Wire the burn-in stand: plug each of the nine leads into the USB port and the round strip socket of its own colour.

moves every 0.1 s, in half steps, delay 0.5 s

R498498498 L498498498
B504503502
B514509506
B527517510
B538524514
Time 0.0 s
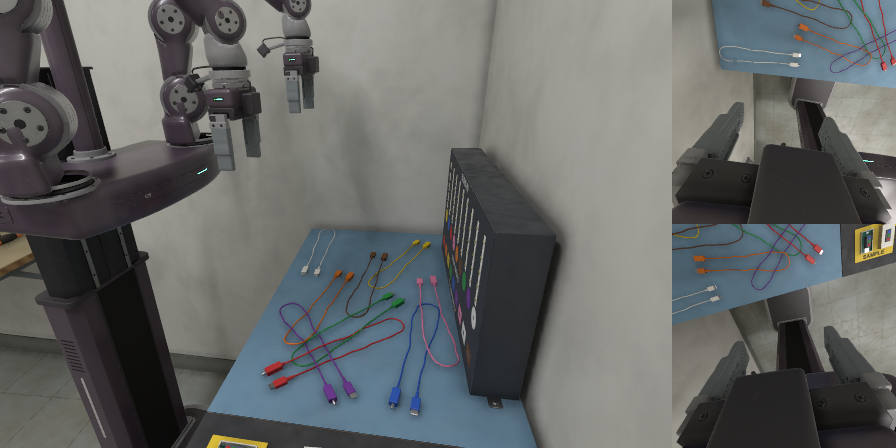C523 R453541422500600500475499403094e406438399 L477524496499600500474499403094e418434482

L517506506 B544528517
B545528518
B540525516
B531520512
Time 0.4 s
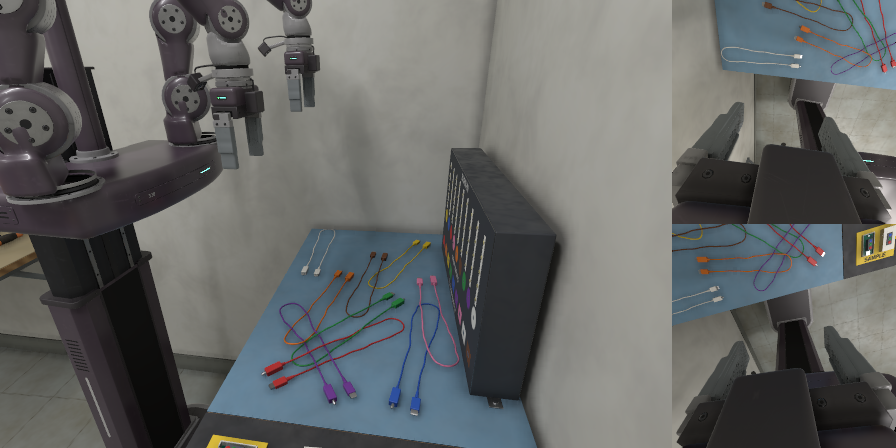C523 R456540424500600500476500403094e409438400 L478524498500600500476500403094e421434484

R485496495 B518512507
hold
hold
hold
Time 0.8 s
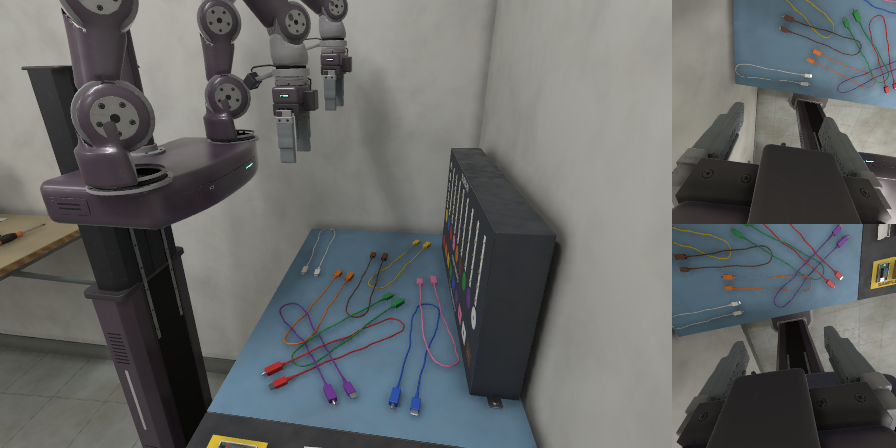C523 R484541437499600499482499402094e437438410 L502525512499600499481499402094e443434494

hold
hold
hold
hold
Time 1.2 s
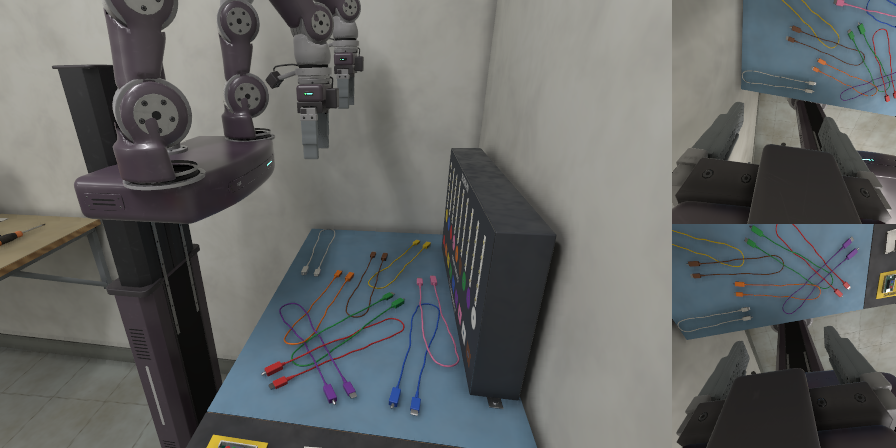C523 R488541440499600499483499401094e442437412 L505525515499600499482499402094e447434496

hold
hold
hold
R498502498 L498500498
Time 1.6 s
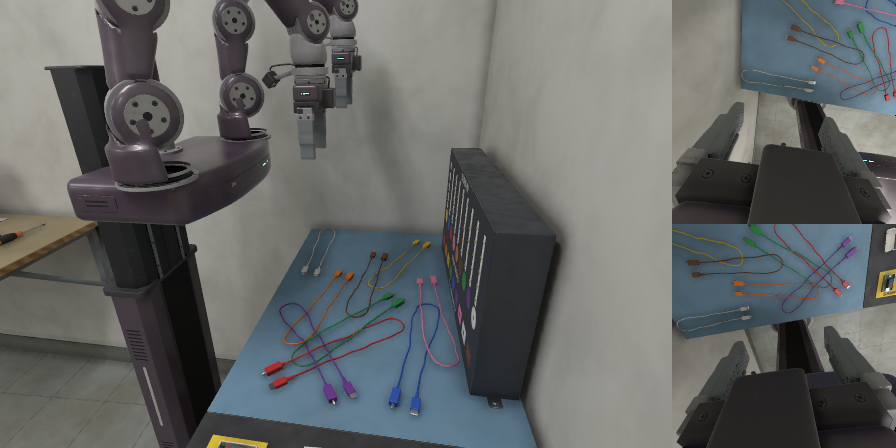C523 R487541439499600500483499401094e442438412 L505524515499600499482499402094e447434497

R500510500e500510500 L500510500e500510500
R500522500e500524500 L500522500e500524500
R498532498e498536500 L498532498e500536500
R498542498e502540500 L498542498e502540500
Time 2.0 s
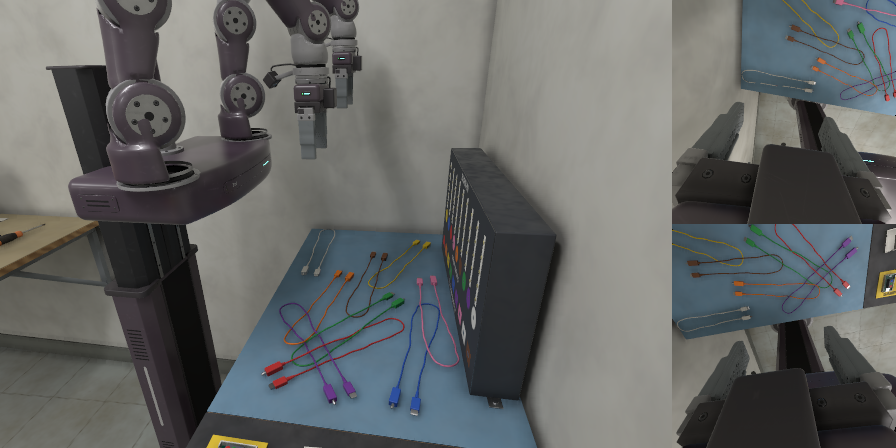C523 R487541439500600500483499401094e442438412 L504524515499600499482499402094e448434497

R498550498e506544503 L498550498e506542501
R498546500e504542503 L498544500e502542500
R500542500e502542500 L498542500e500542500
R498540500e500542500 L498540498e500540500
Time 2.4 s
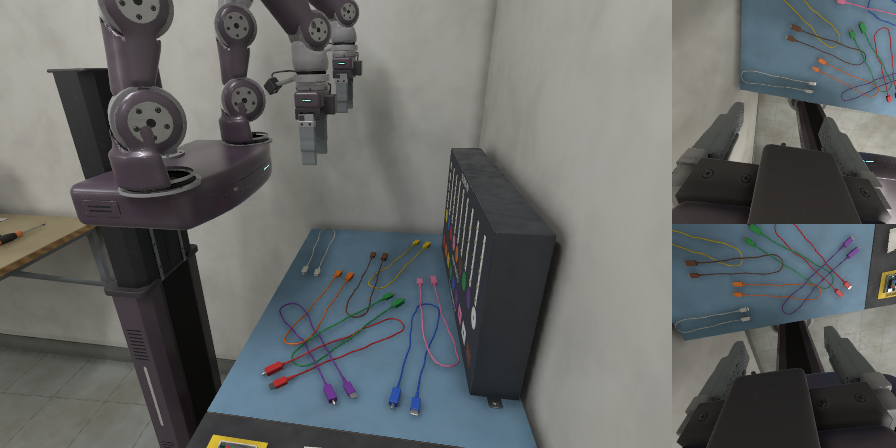C523 R487545439499600499483499401094e443440412 L505528515499600499482499402094e448437497

R498538498e500540500 L498538498e500540500
R498538498e500540500 L498536498e500540500
R498538498e500540500 L498538500e500540500
R498536500e498540500 L498536500e500540500
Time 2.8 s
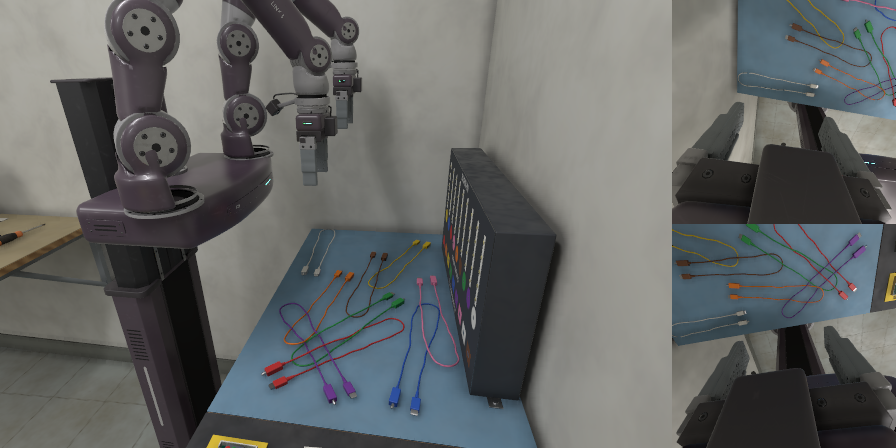C523 R487555439499600499483499401094e443449413 L505539515499600499482499402094e448446497

R498536500e498540500 L500536498e500540500
R498538498e500540500 L498538498e500540500
R498538498e500540500 L498536498e498540500
R500534500e498540498 L498532500e496540499
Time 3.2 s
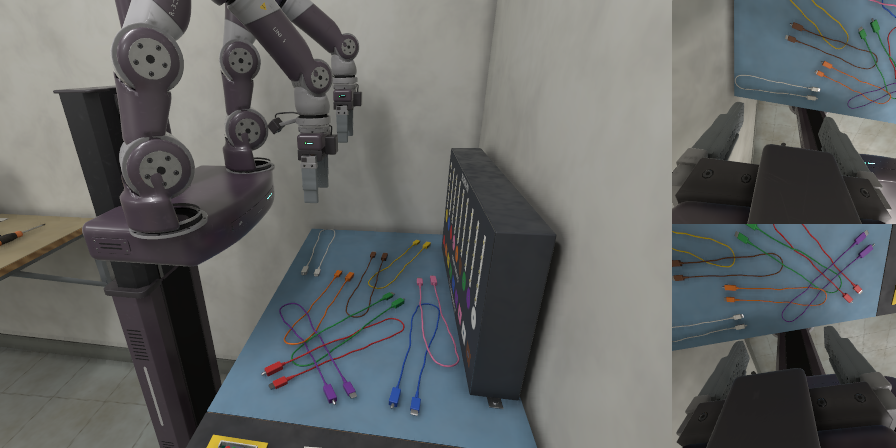C523 R487565439499600500483499401094e443461413 L504549515499600499482499402094e448457497

R500524500e492536497 L498524500e494538499
R498512498 L498512498e496522499
hold
hold
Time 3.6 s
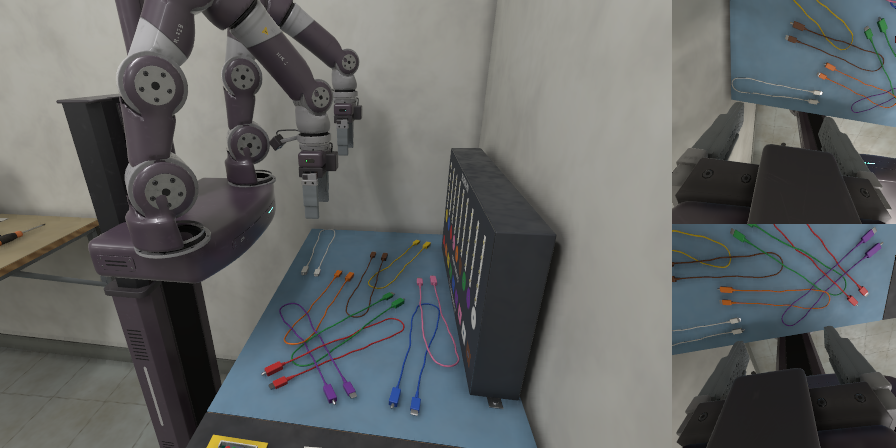C523 R487573439499600499483499401094e443467413 L505557515499600499482499402094e448463497

R498500500
hold
R498500500500500500460 L498500500500500500460
R508506501500500500460 L503508494500502500460
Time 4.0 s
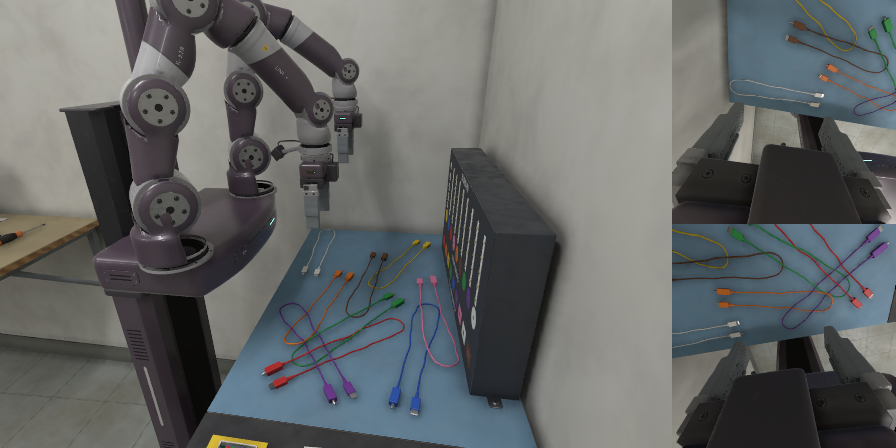C523 R488577439500600500483499401094e442475412 L505561515499600499482499402094e447471497

R523516508500498500460 L511522486500502498460
R536524515501488496466 L513526484499512496475
R544530518499474494500 L512522488497526491500
R547534519499468492500 L510518490498532489500
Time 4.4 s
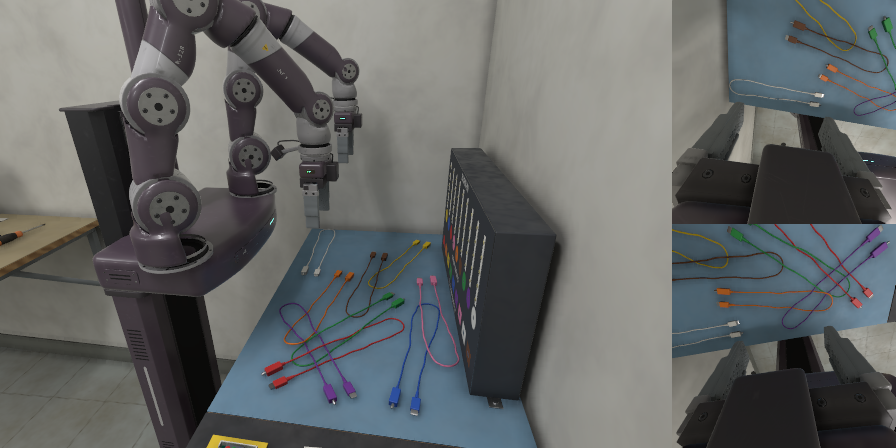C523 R487577439499600499483499401094e442474412 L505561515499600499482499402094e448471497

R549536521500464490500 L508518487496534489500
R551536521502464488500 L508518487496536487500
R553536522502464488500 L508520487496536487500
R553536520502462490500 L508520487494536489500
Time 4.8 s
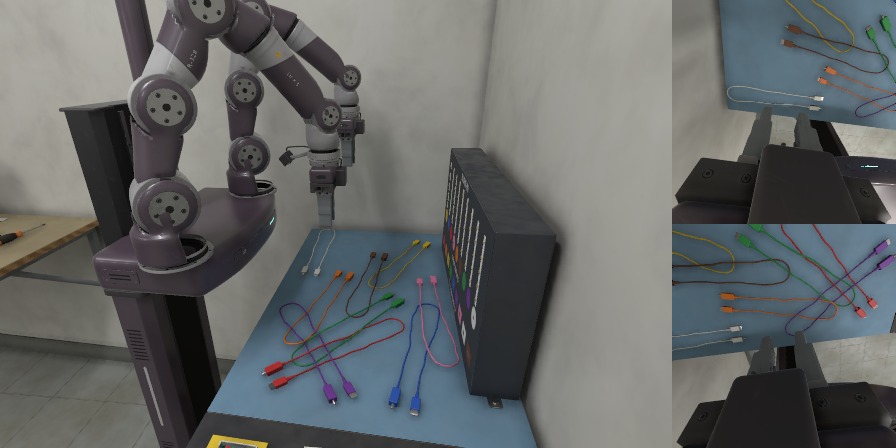C523 R493582442501600499489500401027e447476415 L507565512501600499475499403030e450471497

R551536521504462491500 L508520487494536491500
R551536521504464489500 L508518489493534493500
R551534521504464489500 L508516489493530493500
R551534521506464491500 L506512491493524493500
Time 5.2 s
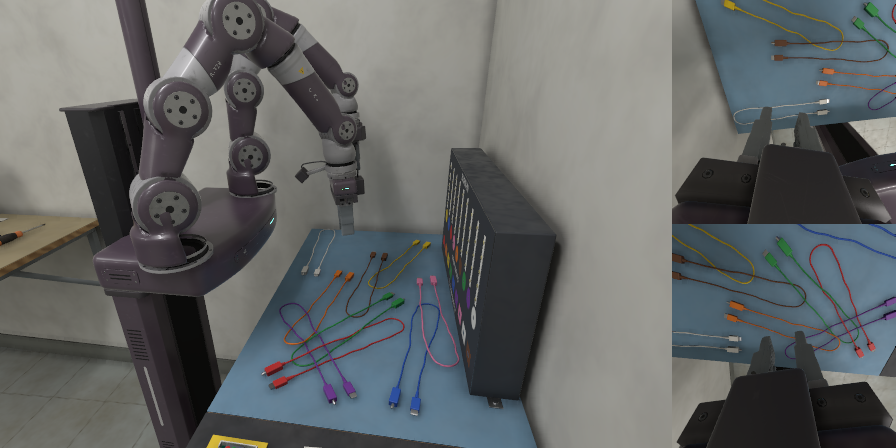C523 R504590447507600501516500401027e457482421 L509570510509599495450500413030e451471497

R553536522506464491500 L503508492495518495500
R551536521506462491500 L501508494498512498500
R551534521508462491500 L501508494498508498500
R551534519508464491500 L501504494
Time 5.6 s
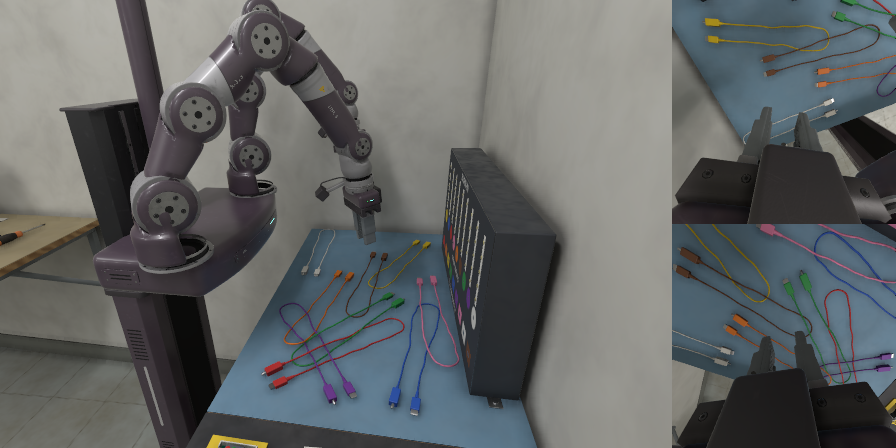C523 R516598452513599506543499410027e466489425 L512575508513598486429499430030e455472499

R551536519508464491500 L499500496
R549536521509462494500
R549536521509464494500
R551536521509464494500
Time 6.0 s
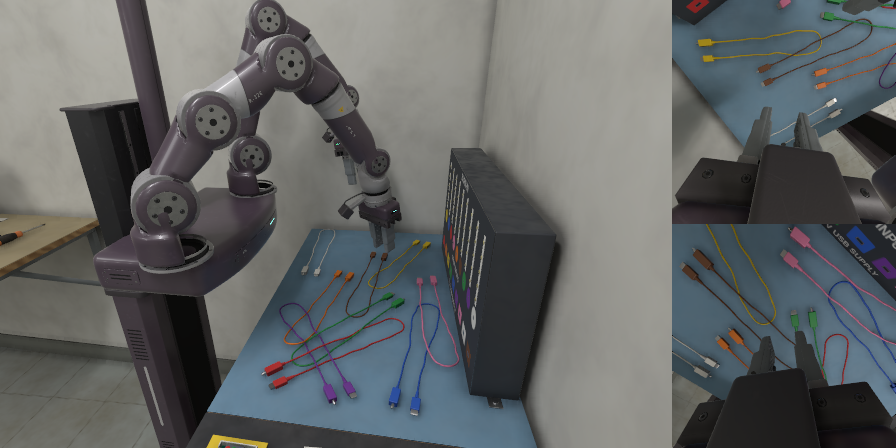C523 R528607457515598514566500425027e475497427 L513577506514597481421500439030e458473501

R549536519509464494500
R544534518509466494500
R538532515509470495500
R527530511507476497500
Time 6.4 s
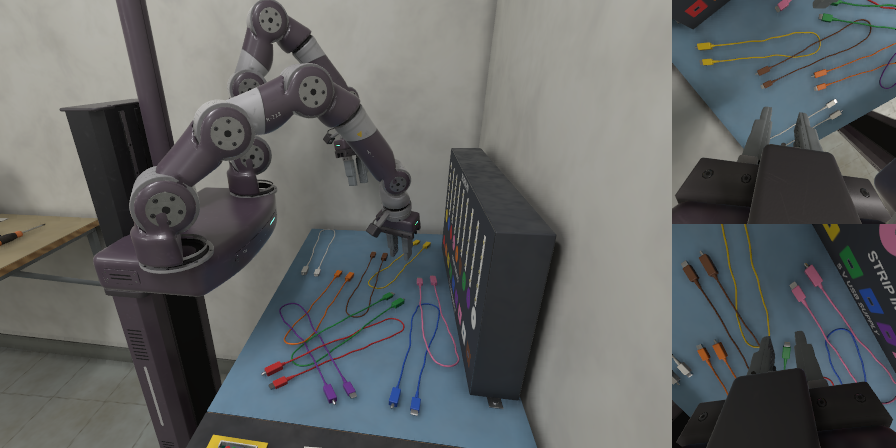C523 R539615462514596523584501446027e485509428 L513578506515597480420500440030e458473501

R515528507505482497500
R508522503505488497500
R502514500503494496500
R500508498502496498500
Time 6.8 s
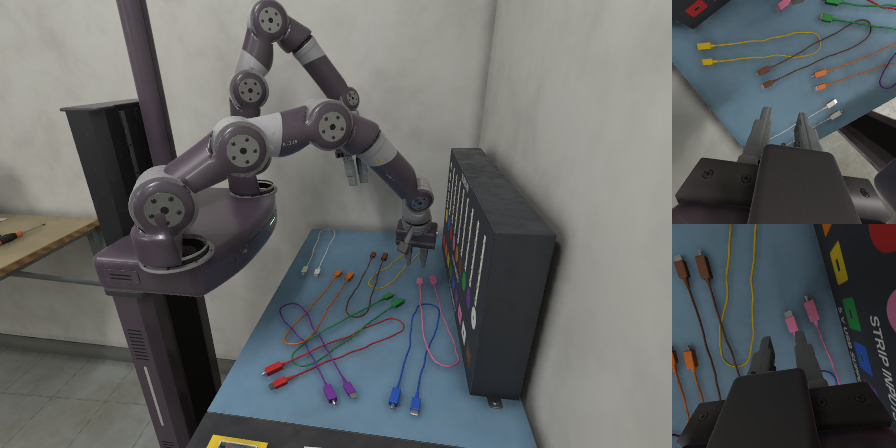C523 R551625466509594533596501472027e494527427 L513578506515597480420500440030e458473501

hold
hold
hold
R496498499
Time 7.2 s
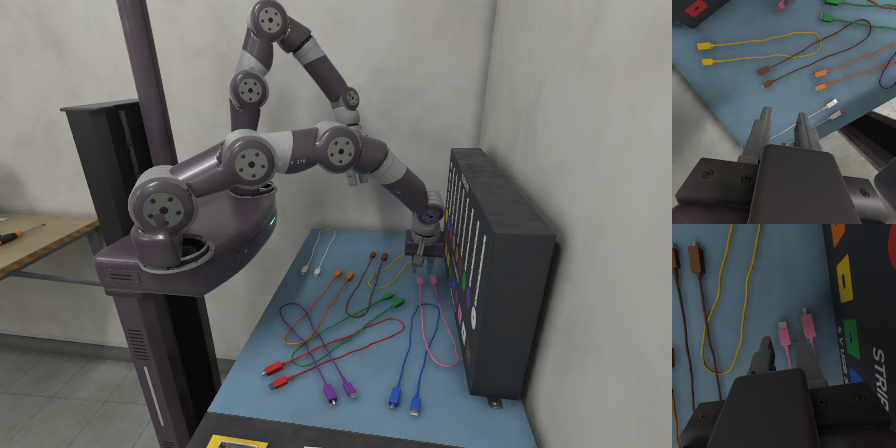C523 R553630467507593536598500482027e497535427 L513578506515597480420500440030e458473501

hold
hold
L496496497
hold
L496498497
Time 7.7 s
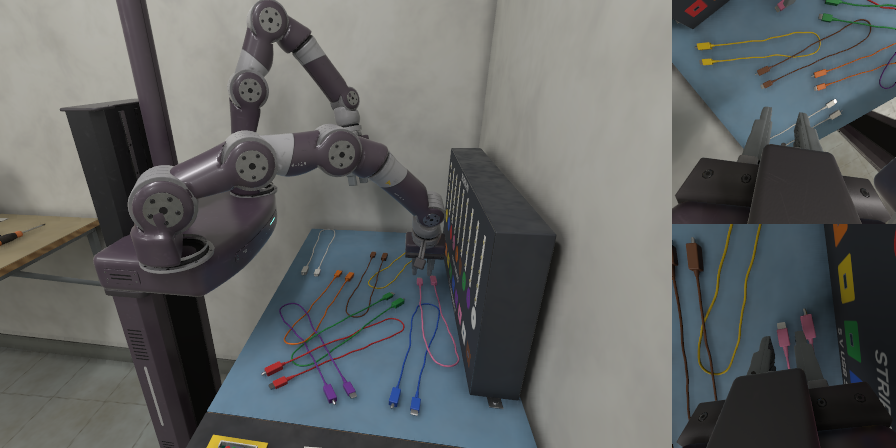C523 R553631467506593537599500483027e497536427 L513578506515597480420500440030e458473501

hold
hold
R496506489
R493516482
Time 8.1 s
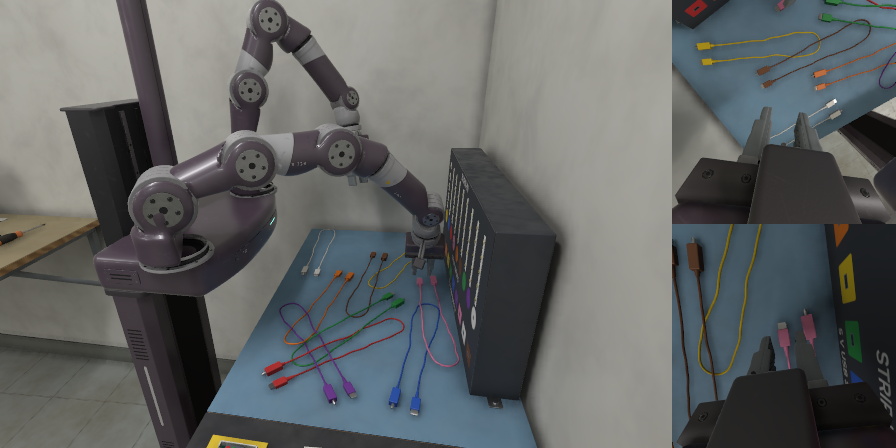C523 R553631468506593537599500483027e497536427 L513578506515597480420500440030e458473501

R494522487
R495526495
R498522500
R498516500
R498512500
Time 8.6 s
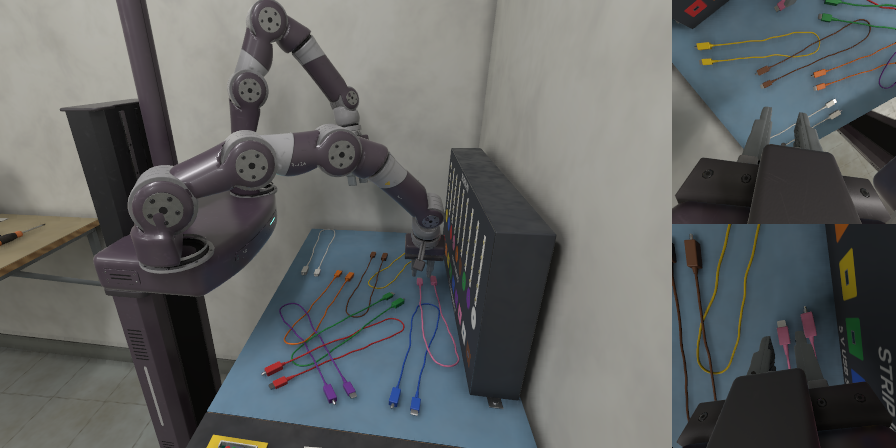C523 R553633466506593537599500483027e497536426 L513578506515597480420500440030e458473501

R498508498
hold
hold
R498498500498500500473
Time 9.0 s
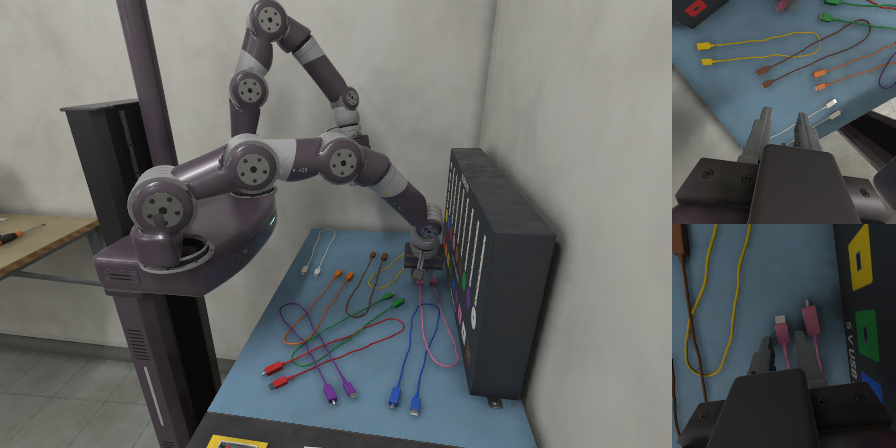C523 R553637465506593537599500483027e498539426 L513578506515597480420500440030e458473501

hold
hold
hold
hold
